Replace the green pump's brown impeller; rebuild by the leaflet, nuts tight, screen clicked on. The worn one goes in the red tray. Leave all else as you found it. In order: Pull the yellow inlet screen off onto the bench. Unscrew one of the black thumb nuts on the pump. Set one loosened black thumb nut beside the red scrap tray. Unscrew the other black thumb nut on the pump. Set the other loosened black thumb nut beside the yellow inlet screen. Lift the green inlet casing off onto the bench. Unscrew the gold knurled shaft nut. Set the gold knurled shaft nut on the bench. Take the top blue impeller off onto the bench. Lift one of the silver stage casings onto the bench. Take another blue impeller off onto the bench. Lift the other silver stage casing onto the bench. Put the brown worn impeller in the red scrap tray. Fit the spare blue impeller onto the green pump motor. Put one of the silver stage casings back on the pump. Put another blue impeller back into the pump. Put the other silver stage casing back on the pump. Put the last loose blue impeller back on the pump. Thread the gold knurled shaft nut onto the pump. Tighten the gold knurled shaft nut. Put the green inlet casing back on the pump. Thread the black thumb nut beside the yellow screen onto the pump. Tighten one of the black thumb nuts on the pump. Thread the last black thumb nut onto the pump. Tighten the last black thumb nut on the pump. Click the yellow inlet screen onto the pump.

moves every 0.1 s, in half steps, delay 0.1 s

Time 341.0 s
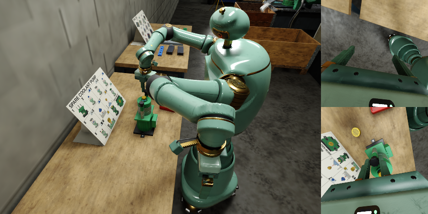C538 R481654480501600500587500451026e510590545 L527623329499600500512500599110e498587391

R498500499499618502500
R498500499499618502500
R498500499499618502500
R498500499499618502500
R498500499499618502500
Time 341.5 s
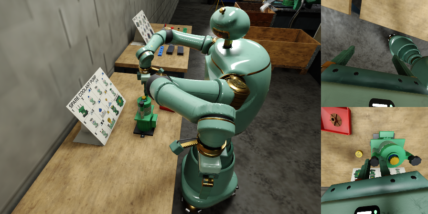C538 R481654479501600500494500400026e510594546 L528623329499600500512500599110e498587391

R498500499499618502500e497526501
R498500499500618500500
R498500499500618500500
R500500500500618500500
R500500500500618500500
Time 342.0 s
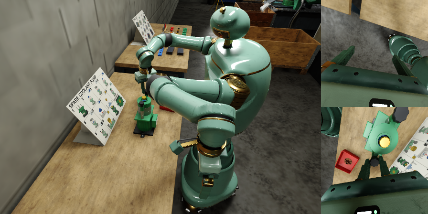C538 R481654479500600500412500452026e509601546 L528623329499600500512500599110e498587391

R500500500500618500500
R500500500500620500500
R500500500500606500500e499532497
R500500500500580500500
R500500500500550500500
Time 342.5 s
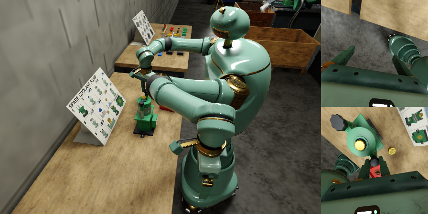C538 R481654479500600500423500564026e509608546 L528623328499600500512500599110e498587391

R500500500500522500500
hold
hold
R500500500500500500513
hold
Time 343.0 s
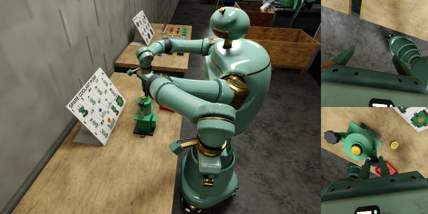C538 R481654479500600500440500580026e509610545 L528623329499600500512500599110e498587391

hold
R503500499
R503500499500494500500
R502500501500464500500
R500498500500428500500
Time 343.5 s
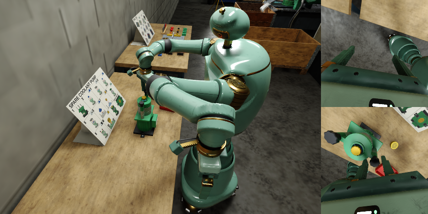C538 R481654479500600500439500579039e508610545 L528623328499600500512500599110e498587391

R500498500500402500500
R502498501500390500500
R502498501500384500500
R502498501500382500500
R502498501500382500500
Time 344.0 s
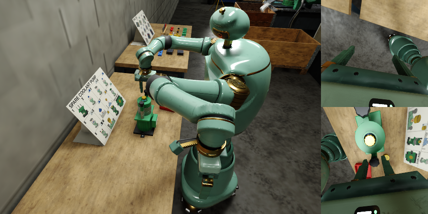C538 R481654479500600500400500501039e509603546 L528623328499600500512500599110e498587391

R500498500500382500500e502484501
R500498500500382500500
R502500501500382500500
R502500501500382500500
R500498500499382502500
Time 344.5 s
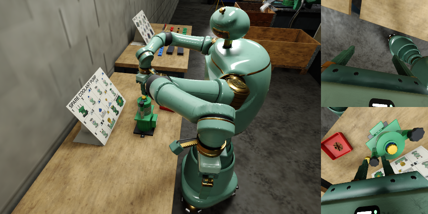C538 R481654479500600500456500410039e509597546 L527623328499600500512500599110e498587391

R500498500499382502500
R502498501500382500500
R502498501500382500500
R500498500500382500500
R500498500500382500500
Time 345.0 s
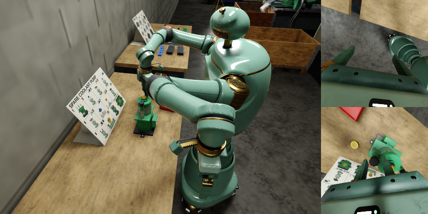C538 R481654479500600500562500421039e510592546 L528623328499600500512500599110e498587391

R502500501500382500500
R502500501500382500500
R500498500500382500500
R500498500500382500500
R502498501500382500500
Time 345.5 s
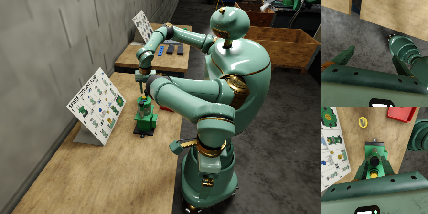C538 R481654479500600500598500521039e511588545 L528623329499600500512500599110e498587391

R502498501502382501500
R502500501502382501500
R500500500500382500500
R500498500500386500500
R502498501500408500500
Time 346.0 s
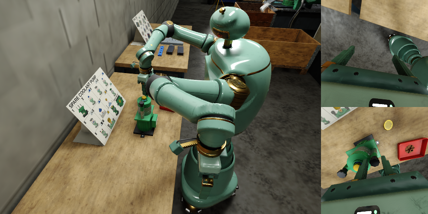C538 R481654479500600500523500597039e511584544 L528623328499600500512500599110e498587391

R502500501500434500461
R500498500500464500500
R500498500500488500500
hold
R500498500500506500500
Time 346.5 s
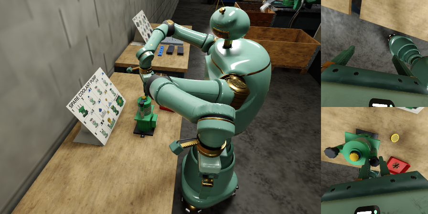C538 R481654479500600500471500596025e512583544 L528623329499600500512500599110e498587391

R500498500500538500500
R500498500500572500500
R500498500500596500500e497510501
R500498500500610500500
R500498500500618500500
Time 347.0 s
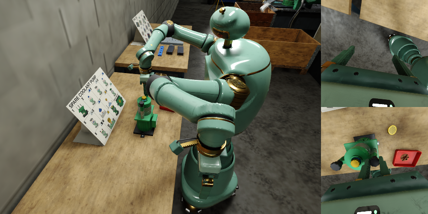C538 R481654480500600500518500598025e511584544 L528623329499600500512500599110e498587391

R500498500500620500500
R500498500498618499500
R500498500498618499500
R500498500498618499500e496520505
R500498500498618499500
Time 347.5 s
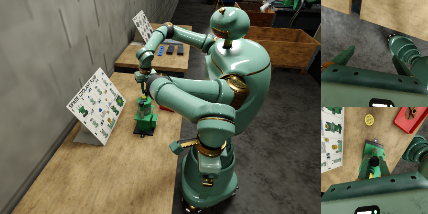C538 R481654480500600500596500527025e511587544 L528623328499600500512500599110e498587391

R500498500497618501500
R501498498499618502500
R500498500499618502500
R498498499499618502500
R498498499499618502500
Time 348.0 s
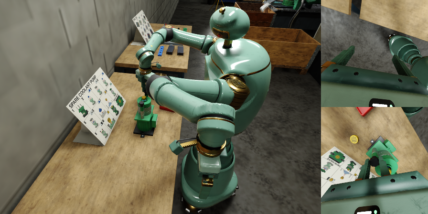C538 R481654480500600500566500425025e510592545 L527623329499600500512500599110e498587391

R498498499499618502500
R498498499499618502500
R498500499499618502500
R498500499499618502500e497526501
R498500499499618502500
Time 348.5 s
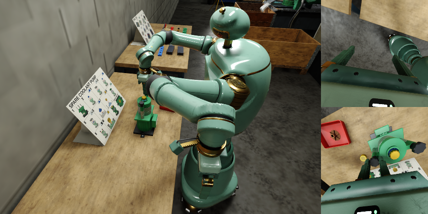C538 R481654479501600500461500408025e509596546 L528623329499600500512500599110e498587391

R500500500499618502500
R500500500500618500500
R500500500500618500500
R500500500500618500500
R500500500500618500500
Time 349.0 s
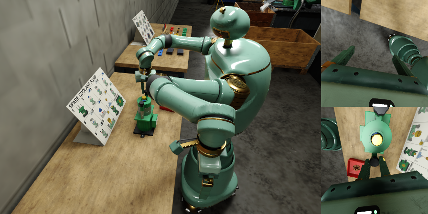C538 R481654479500600500401500484025e509603546 L528623328499600500512500599110e498587391

R500500500500614500500
R500500500500594500500e499528497
R500500500500566500500
R501500498500536500500
hold
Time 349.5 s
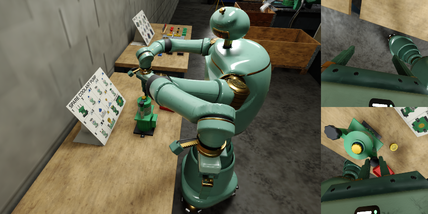C538 R481654479500600500436500577025e509609545 L528623328499600500512500599110e498587391

hold
hold
R500500500500498500513
hold
hold
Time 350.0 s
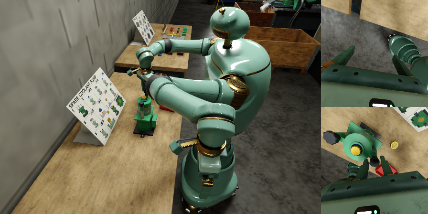C538 R481654479500600500440500580038e509610545 L528623329499600500512500599110e498587391

hold
R503498499500482500500
R503498499500452500500
R502498501500422500500
R501500503500398500500
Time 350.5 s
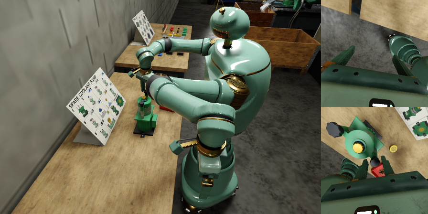C538 R481654479500600500422500563038e508608545 L528623328499600500512500599110e498587391

R500498500500386500500e501480503
R500498500500382500500
R502498501500382500500
R502498501499382502500
R500498500499382502500
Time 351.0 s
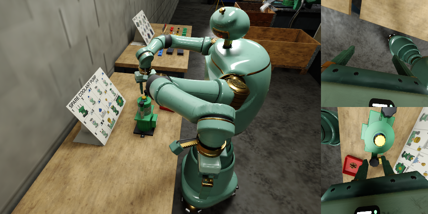C538 R481654479500600500408500461038e509602546 L527623328499600500512500599110e498587391

R502500501500382500500
R502500501500382500500
R500498500500382500500
R500498500500396500500
R502498501500420500500
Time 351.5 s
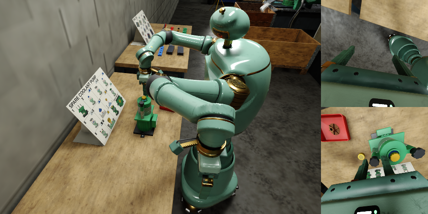C538 R481654479500600500495500400038e509596546 L528623329499600500512500599110e498587391

R502498501500450500462
R500498500499478502500
hold
hold
R500498500500524500500
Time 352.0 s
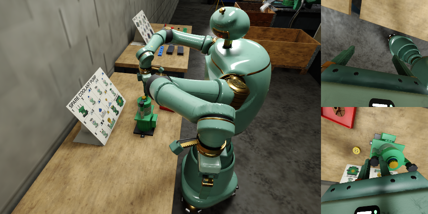C538 R481654479500600500526500403026e510594546 L528623329499600500512500599110e498587391

R500498500500564500500
R500498500500596500500
R501498498500610500500e497524501
R501498498500616500500
R500498500500618500500
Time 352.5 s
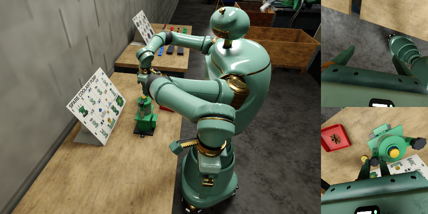C538 R481654479500600500453500412026e509597546 L527623329499600500512500599110e498587391

R500498500500618500500
R500498500500618500500
R501498498500614500500
R501498498500604500500
R501498498500592500500
